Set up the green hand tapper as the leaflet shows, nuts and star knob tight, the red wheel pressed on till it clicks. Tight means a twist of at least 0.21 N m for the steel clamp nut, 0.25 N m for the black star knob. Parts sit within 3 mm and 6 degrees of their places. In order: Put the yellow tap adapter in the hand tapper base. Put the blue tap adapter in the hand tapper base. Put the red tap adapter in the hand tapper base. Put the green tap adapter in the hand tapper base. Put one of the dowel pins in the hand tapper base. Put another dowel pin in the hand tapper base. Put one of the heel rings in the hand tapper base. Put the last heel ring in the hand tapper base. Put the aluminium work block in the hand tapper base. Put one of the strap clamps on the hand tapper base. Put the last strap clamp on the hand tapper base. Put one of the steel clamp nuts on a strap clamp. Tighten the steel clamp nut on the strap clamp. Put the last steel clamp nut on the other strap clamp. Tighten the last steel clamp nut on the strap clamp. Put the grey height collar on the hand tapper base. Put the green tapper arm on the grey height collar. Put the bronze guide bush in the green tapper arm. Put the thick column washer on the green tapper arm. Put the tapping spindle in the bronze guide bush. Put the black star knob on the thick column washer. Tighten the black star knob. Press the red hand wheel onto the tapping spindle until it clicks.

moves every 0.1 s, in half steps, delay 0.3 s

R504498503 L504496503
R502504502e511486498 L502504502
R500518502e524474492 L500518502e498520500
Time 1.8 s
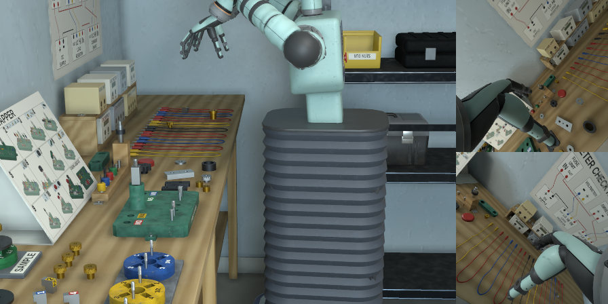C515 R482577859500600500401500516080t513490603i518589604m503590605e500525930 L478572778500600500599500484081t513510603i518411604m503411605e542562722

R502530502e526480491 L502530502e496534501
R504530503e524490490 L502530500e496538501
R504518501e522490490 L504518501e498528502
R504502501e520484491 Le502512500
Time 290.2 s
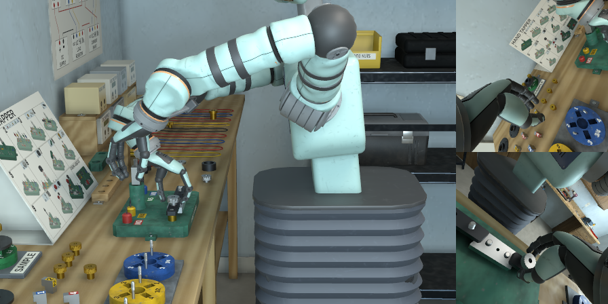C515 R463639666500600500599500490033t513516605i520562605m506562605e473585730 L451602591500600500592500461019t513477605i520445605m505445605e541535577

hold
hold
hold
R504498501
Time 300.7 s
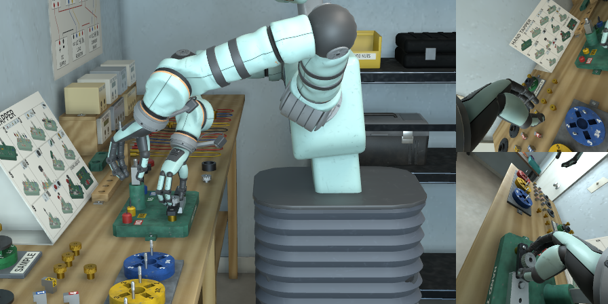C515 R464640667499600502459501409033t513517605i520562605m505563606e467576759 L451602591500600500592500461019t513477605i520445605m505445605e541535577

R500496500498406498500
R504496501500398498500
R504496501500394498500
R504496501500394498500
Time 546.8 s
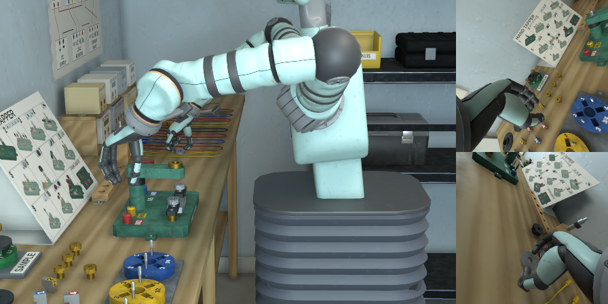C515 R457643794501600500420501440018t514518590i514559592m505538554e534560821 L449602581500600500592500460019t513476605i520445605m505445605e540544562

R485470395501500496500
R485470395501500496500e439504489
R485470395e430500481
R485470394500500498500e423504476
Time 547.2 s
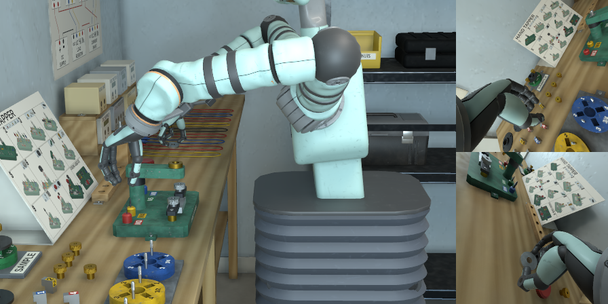C515 R454635772503600502420504440017t514518590i514559591m505538554e526561820 L448602581500600500592500460019t513476605i520445605m505445605e540544562

R485472395
R485472395500500498500t500503499i500495499
R484470397501502496500t500503500i500497500
R484470397501502496500t501501501i500500501m500499509
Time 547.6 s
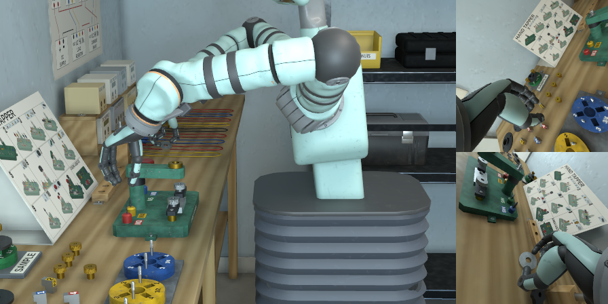C515 R451629748505600504421506439015t514519590i515556591m505538554e509562814 L448602581500600500592500460019t513476605i520445605m505445605e540544562

R484472397502500498500t501504501i500497501
R486472398t501504501i500496501
R492480433500500500500t500505500
Rt500504500i500495500
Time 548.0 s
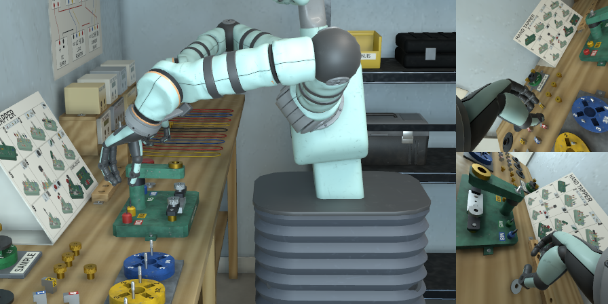C515 R447623725508600505420510440011t514521590i515553591m505537558e490561801 L448602581500600500592500460019t513476605i520445605m505445605e540544562

R504496503t500503500i501495500
Rt500503500i500495500
Rt500503500i501495500
Rt500504500i500496500
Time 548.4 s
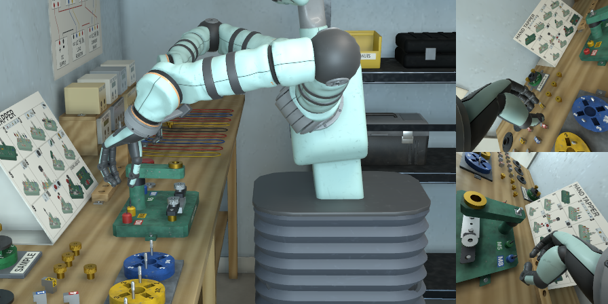C515 R446620713508599506420511440004t514526591i515549592m505537562e485560794 L448602580500600500592500460019t513476605i520445605m505445605e541544562

Rt500502500i500499500
R502490500t500495500i499510500
R504478503t499489500i498516500
R502480513500504502500t499484501i498520500
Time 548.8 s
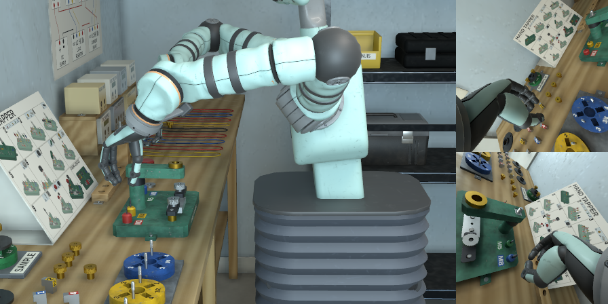C515 R446620713508599506420510440000t515530591i516544592m505537562e485560794 L448602581500600500592500460019t513476605i520445605m505445605e540544562

R499492528500508502500t498486501i498516500
R497516546499514504500t498490500i499510499
R495544560497518506500
R493560568497520506500
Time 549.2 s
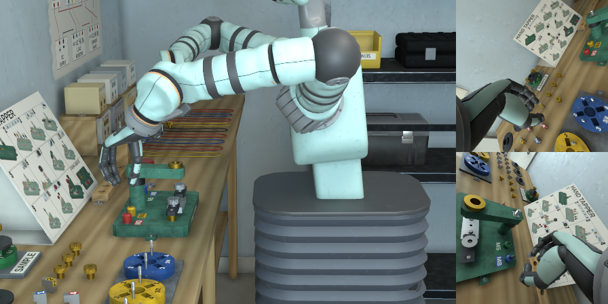C515 R446617715507600506419509442017t514518591i514560592m505537563e487558796 L448602580500600500592500460019t513476605i520445605m505445605e541544562

R493568570497524506500
R496568566499524506500
R497564560499520506500t501500499
R496552552499518506500
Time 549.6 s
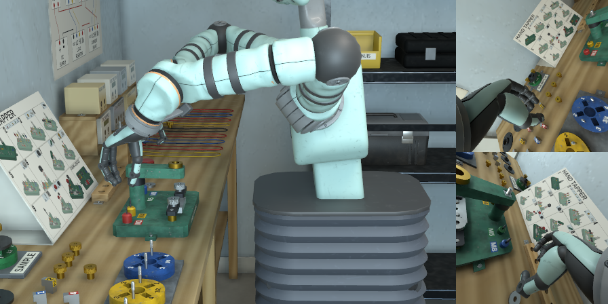C515 R443628728505600503411505454028t512511591i513567591m505537563e494566804 L448602581500600500592500460019t513476605i520445605m505445605e540544562

R498542542497514506500
R498528530497510504500
R498518520
R500508510
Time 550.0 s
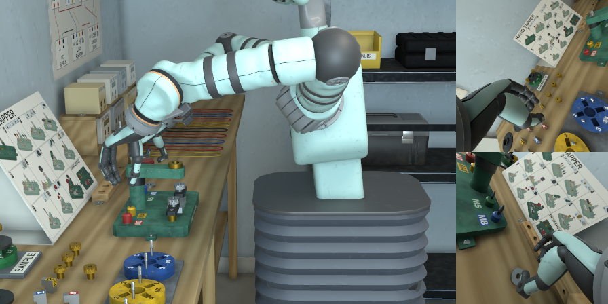C515 R442642740501600501405501468028t513511590i513567591m505537563e499573810 L448602581500600500592500460019t513476605i520445605m505445605e540544562

hold
R502498500
hold
hold
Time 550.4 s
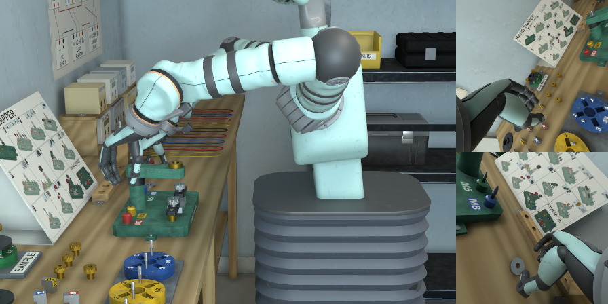C515 R441646744500600500404500471028t513511590i513567591m505537563e500575810 L448602581500600500592500460019t513476605i520445605m505445605e540544562

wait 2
R502506500
R500518502
R500530502
R502536500
R502530500
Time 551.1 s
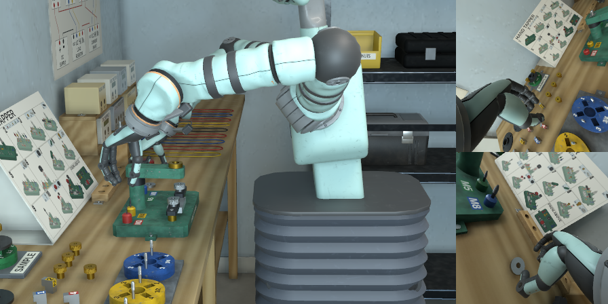C515 R441647744500600500404500471028t513511590i513567591m505537563e500576810 L448602581500600500592500460019t513476605i520445605m505445605e540544562

R502522500
R502516502
R504512503
R502504500
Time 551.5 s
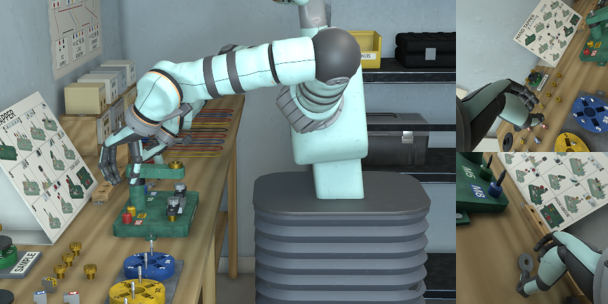C515 R441655744500600500404500471028t513511590i513567591m505537563e499581809 L448602581500600500592500460019t513476605i520445605m505445605e540544562

hold
hold
Rt500499500
hold
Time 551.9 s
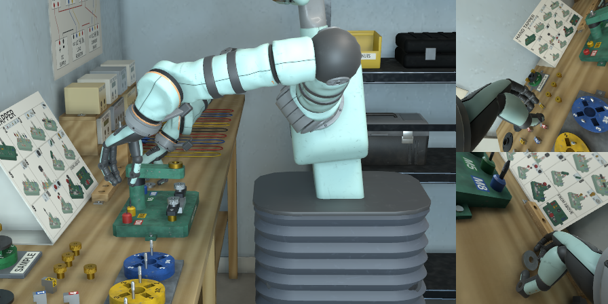C515 R441657744500600500404500471028t513511590i513567591m505537563e499582809 L448602581500600500592500460019t513476605i520445605m505445605e540544562

hold
Ri499501501
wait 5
Rt501505500i501495500
hold
hold
R504498501t500503500i500495500
R504498501i500495500
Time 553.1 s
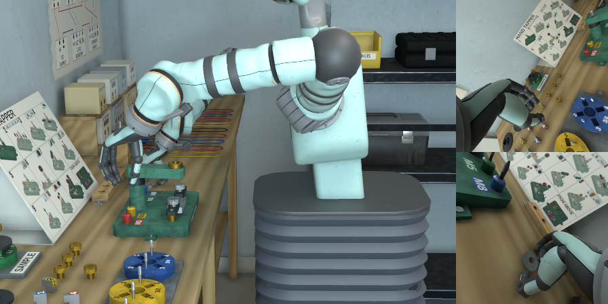C515 R441657744500600500404500471024t513514591i513565591m505537563e499582809 L448602581500600500592500460019t513476605i520445605m505445605e540544562

hold
Rt500499500i500500501
Ri500499500m500500499
Rt500502499i500497499m500500497
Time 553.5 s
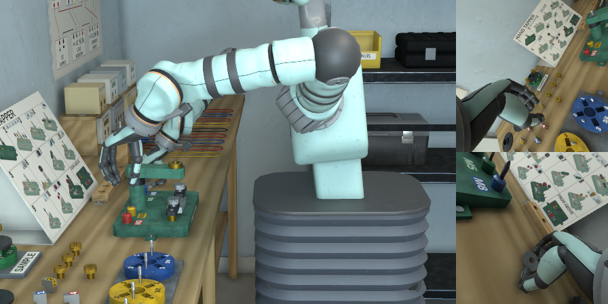C515 R441657744500600500404500471019t513516591i514560591m505537563e499582809 L448602581500600500592500460019t513476605i520445605m505445605e540544562

Rt500502499
Rt500504499i500495499m500500497
Rm500500497
hold
Rm500500497
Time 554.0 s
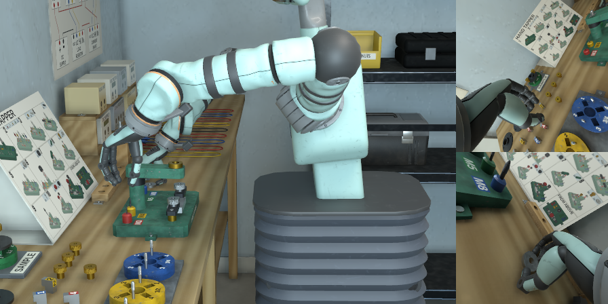C515 R441657744500600500404500471019t513517590i514559591m505537560e499582809 L448602581500600500592500460019t513476605i520445605m505445605e540544562

Ri501496499
Rm500500497
R502496500
R502488500
R502478500e498482500
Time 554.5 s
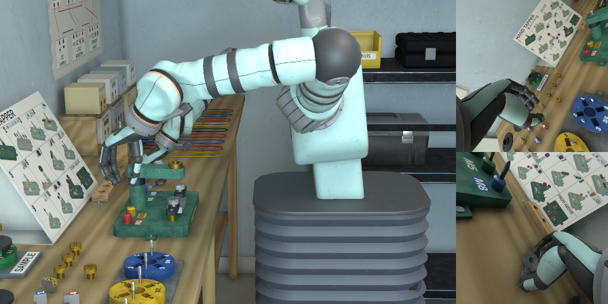C515 R441657744500600500404500471018t513517591i514559591m505537556e499582809 L448602581500600500592500460019t513476605i520445605m505445605e540544562

R502466500502498500500e498474500
R503456496t500503499i500494498m500501500e498472500
R502444480500494498500e491468494
R499434459501490496500e477460483
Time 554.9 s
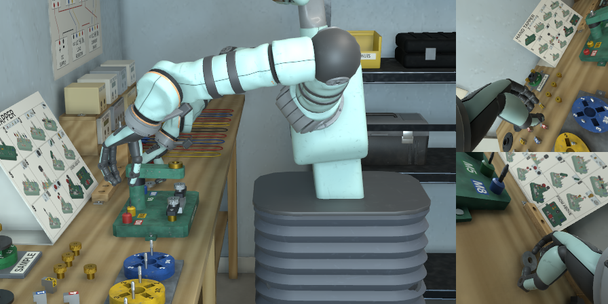C515 R441654744500600500404500471017t514518591i514559591m505537554e499579809 L448602581500600500592500460019t513476605i520445605m505445605e540544562

R497432438503488496500e463464471
R498436422503486494500
R498442412503486494500
R499450408503486494500
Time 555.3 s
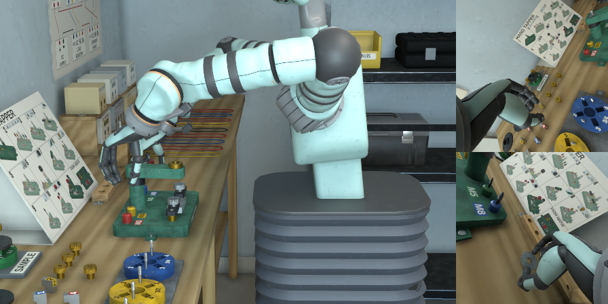C515 R441641738502600501406502466017t514518591i514558591m505538554e494571806 L449602581500600500592500460019t513476605i520445605m505445605e540544562

R499452408501486494500
R499452406501486496500
R499452406501486496500
R499454408501486496500
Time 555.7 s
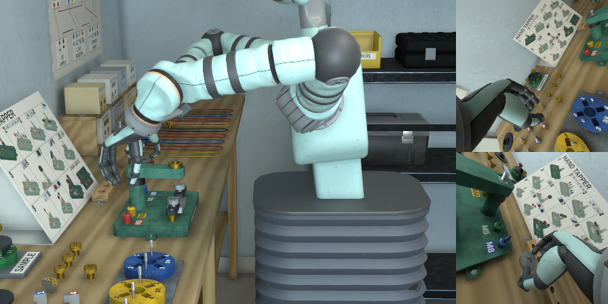C515 R441630718506600504411507456017t514518591i514558591m505538554e483566793 L448602580500600500592500460019t513476605i520445605m505445605e540544562

R500458413501488496500
R499462418501488496500
R500476433501490496500
R502490447498492498500
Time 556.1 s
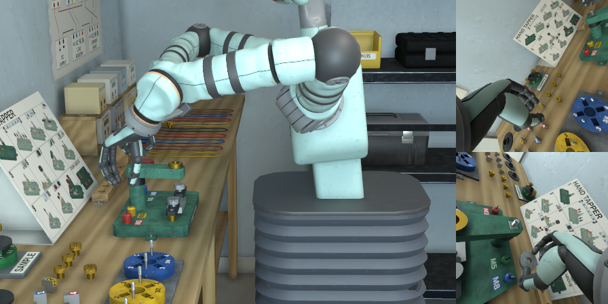C515 R440620697509599507416511447017t514518591i514558591m505538554e474560776 L448602580500600500592500460019t513476605i520445605m505445605e541544562

R500500469
R501506486500498500500
R503506496
hold
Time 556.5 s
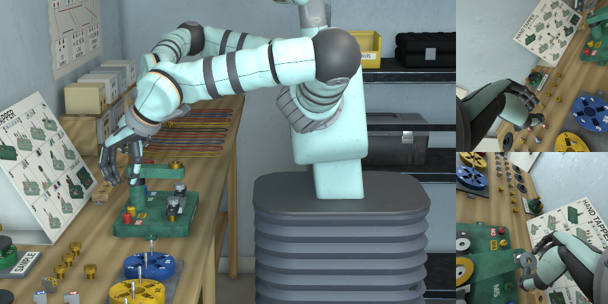C515 R440616682511599508421514441017t514518591i514558591m505538554e470559765 L448602580500600500592500460019t513476605i520445605m505445605e541544562

hold
hold
hold
hold
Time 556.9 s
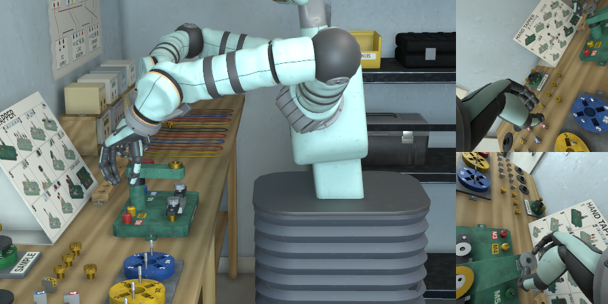C515 R440618681511599509421514441017t514518591i514558592m505538554e470560764 L448602580500600500592500460019t513476605i520445605m505445605e541544562

hold
R503498505
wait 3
R502496502496500499500
R502496502493502497500
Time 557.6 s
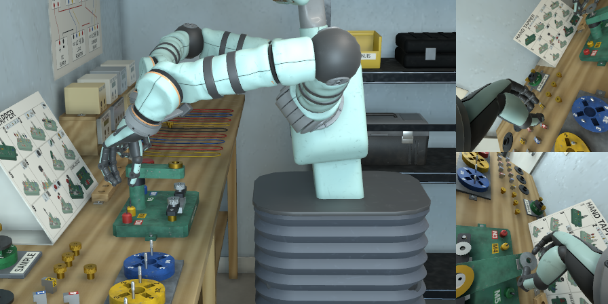C515 R440618681511599508421514441017t514518591i514558592m505538554e470560764 L448602580500600500592500460019t513476605i520445605m505445605e541544562

R501498504489502494500
R501498504483502491500
R501500504482504488500
R499500506480504488500
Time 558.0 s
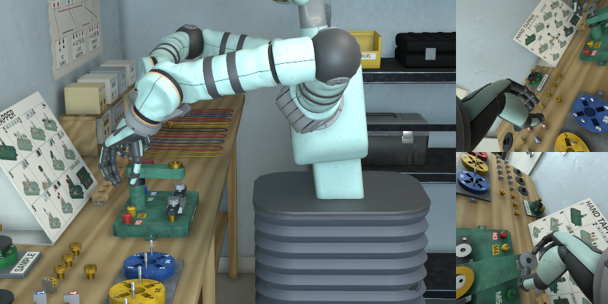C515 R440618681514599503421513441017t514518591i514558592m505538554e470562766 L448602580500600500592500460019t513476605i520445605m505445605e541544562

R499500504481502490500
R499498504487502494500
R502498502491502494500i501496499
R504500501493500497500t500501499i501497499m500499501
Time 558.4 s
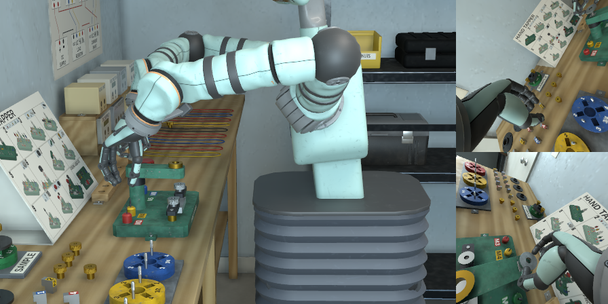C515 R440618681523597489420512441017t514518591i514558592m505538554e471567771 L448602581500600500592500460019t513476605i520445605m505445605e541544562

R504500503496500499500
R504502503i500496499m500499502
R502504502
R502504502
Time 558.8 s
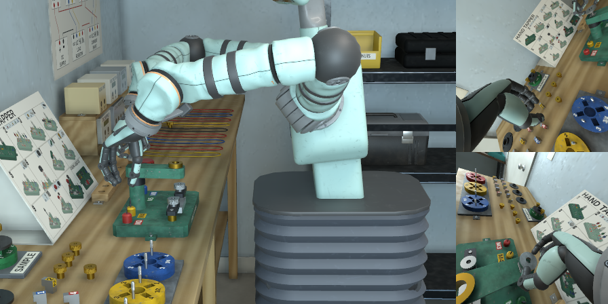C515 R440619681525595484420511441017t514518591i515559592m505537555e472569773 L448602580500600500592500460019t513476605i520445605m505445605e541544562

R506502503
R507502503
R506500503495500507500
R506500503491500515500
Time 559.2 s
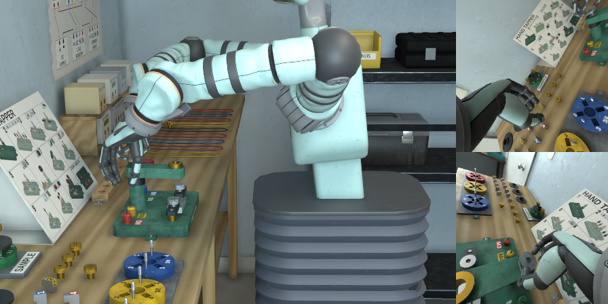C515 R440620682525595484420511441017t514518591i514558592m505537556e472570773 L448602581500600500592500460019t513476605i520445605m505445605e541544562

R503498505489500514500
R504498503490500512500
hold
hold
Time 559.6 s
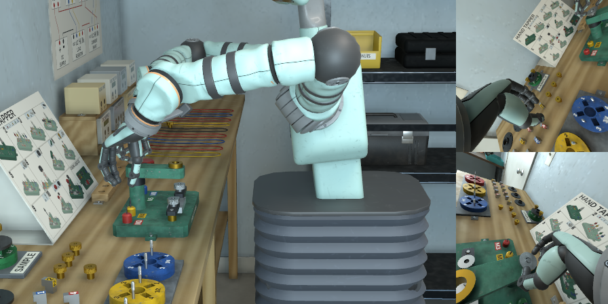C515 R440621682519596480420503440017t514518591i514558592m505537556e472571776 L448602580500600500592500460019t513476605i520445605m505445605e541544562

R502498500500500502500
hold
hold
R504506503
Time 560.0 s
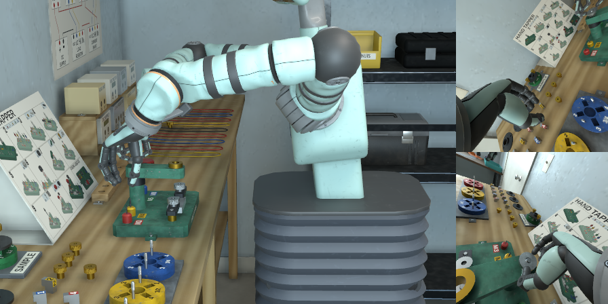C515 R440621682515596476420498440017t514518591i514558592m505537556e473574778 L448602580500600500592500460019t513476605i520445605m505445605e541544562

R502512502
R502512502
R502508502
hold
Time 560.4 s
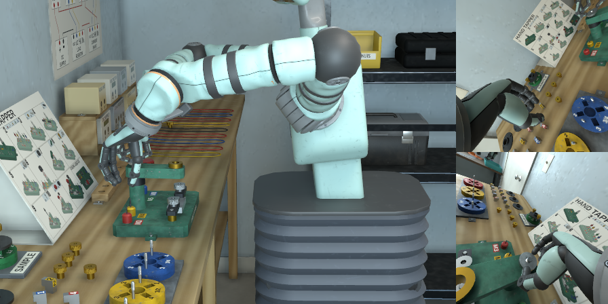C515 R440622682515596476420497440017t514518591i514558592m505537556e473575778 L448602580500600500592500460019t513476605i520445605m505445605e541544562

R504502503
hold
Rt499502499i501496499
hold
Rt500501500i500499500
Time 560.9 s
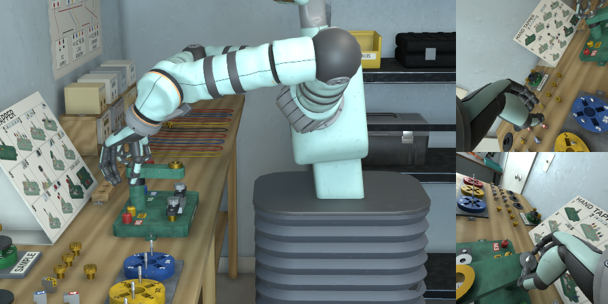C515 R440623682514596476420497440017t514518591i514558592m505537556e473576778 L448602580500600500592500460019t513476605i520445605m505445605e540544562

Rt500499500i500501500
R502502500t500498500
Rt500497500i500502500
Rt499497500i499503500
Rt499494500i498508500m500500501
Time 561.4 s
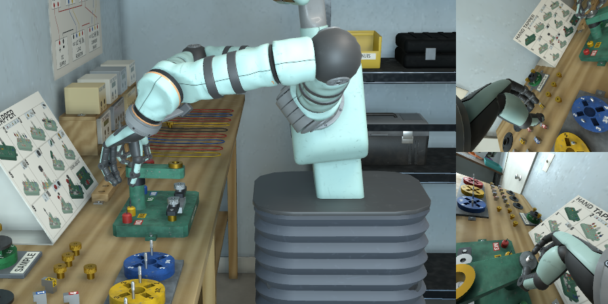C515 R440624682514596476420497441018t514517590i514559591m505537556e473576778 L449602580500600500592500460019t513476605i520445605m505445605e540544562

Ri499507500m500500503
Rt500497500m500500504
Rm500500504
Rm500500503
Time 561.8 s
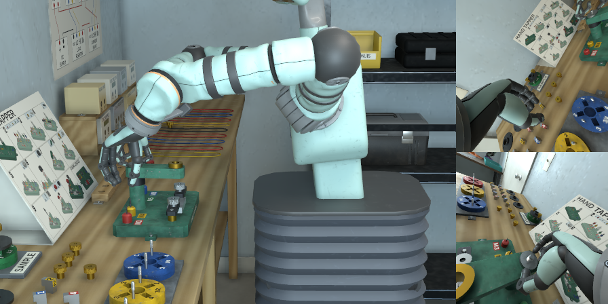C515 R440624682515596476420497441026t513512591i513566592m505536557e473576778 L448602580500600500592500460019t513476605i520445605m505445605e541544562

hold
hold
R504486503m500500501
R504472503e498476498
R502464502
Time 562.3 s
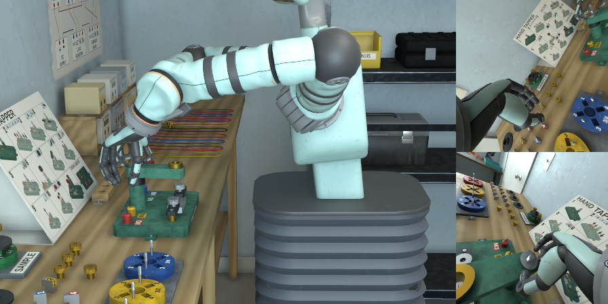C515 R440624682515596476420497441028t513511591i513567591m505536562e473576778 L448602580500600500592500460019t513476605i520445605m505445605e541544562

R502458502
R502464500
R504476501
hold
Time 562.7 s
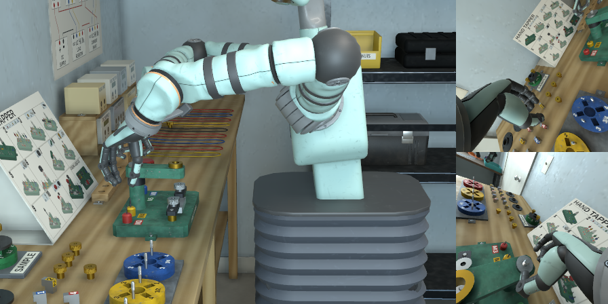C515 R440617682514596476420497441028t513511591i513567591m505536562e473570778 L448602580500600500592500460019t513476605i520445605m505445605e541544562

R502494502
hold
hold
hold
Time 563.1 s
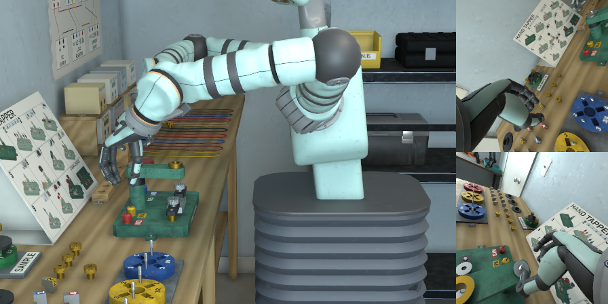C515 R440614682515596476420497441028t513511591i513567591m505536562e473569778 L448602580500600500592500460019t513476605i520445605m505445605e541544562

Rt500499503i500502504m500500503
Rt502494509i501509511m499504519
Rt500486513i502517513m499524537
Rt498481510i504518508m500546538
Rt501484504i505511502m501545524
Rt500492500i503503500m501530508
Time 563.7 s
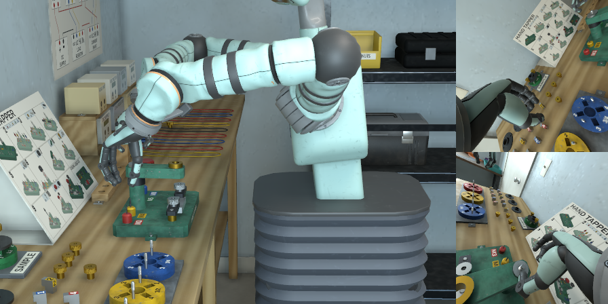C515 R440614682515596476420497441040t515505599i513577602m504539581e473569778 L448602580500600500592500460019t513476605i520445605m505445605e541544562

Rt500496499i504502500m501517500
hold
Rt499499500i502501500m500505500
hold
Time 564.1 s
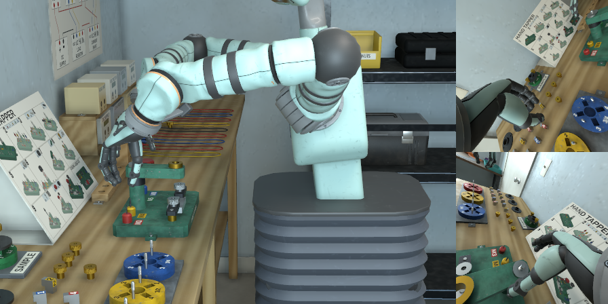C515 R440614682515596476420497440080t514491603i518588604m505584605e473569778 L448602580500600500592500460019t513476605i520445605m505445605e541544562

R504496503t500508501i500497501m500496500
R501488508502502500500t500512501i500492501m500490500
R498478520502504500500t500512501i500488501m500488500
R494476542504508499500t500513500i500488500m500488500
R490480563506512499500t500512500i500489500m500488500
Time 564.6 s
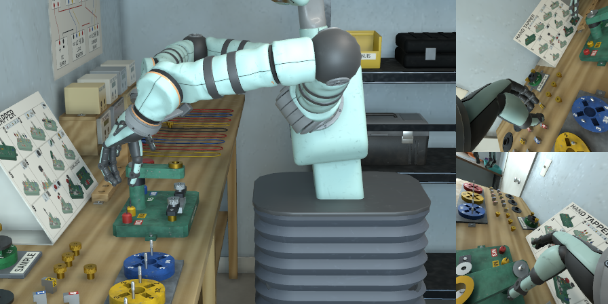C515 R440614682515596476420497441080t513493604i520588605m505587605e474568778 L448602580500600500592500460019t513476605i520445605m505445605e541544562

R487486581508516499500t500506500i500489500m500488500
R485494593508518499500t500507500i500495500m500495500
R482498598508518499500i500495500m500495500
R481500600510518500500t500503500i500499500m500499500
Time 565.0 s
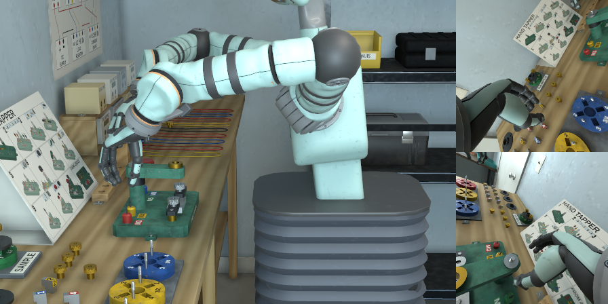C515 R438610693513597479415500447052t513508605i520573605m505572605e478564786 L448602580500600500592500460019t513476605i520445605m505445605e541544562

R484502599510520502500t500506500i500497500m500497500
R484502597510520502500t499500500i500499500m500499500
R482500598510518502500t500504500i500497500m500497500
R482500598508518501500t500498500i500499500m500499500
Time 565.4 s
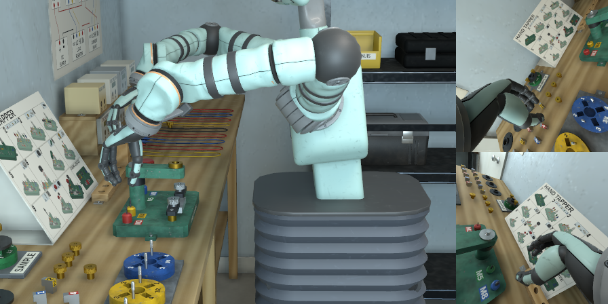C515 R433610714510598484409503460042t513513605i520568605m505567605e487562798 L448602581500600500592500460019t513476605i520445605m505445605e541544562

R482502598508518501500
R482502598510520502500t500498500m500501500
R482502598510520502500
R484502599508518501500
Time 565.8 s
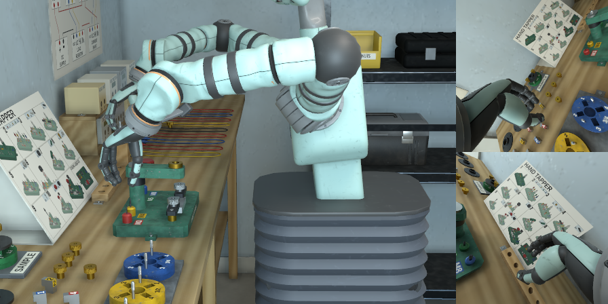C515 R428611736507599488404503474038t513515605i520566605m505565605e496561806 L448602581500600500592500460019t513476605i520445605m505445605e541544562

R484502599507520503500
R482502596509520504500e524494513
R483500590507518503500
R485500583507516503500
